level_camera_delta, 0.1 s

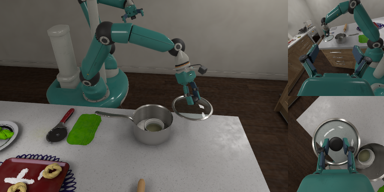R 217 516 684, 36 85 -38, -71 -1 -70, 39. L -59 312 1197, 18 10 -98, -94 32 -14, 96. Camera 677, 0 59 81, 100 0 0

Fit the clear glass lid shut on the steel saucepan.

R453484489500500500461 L499500500500500500500
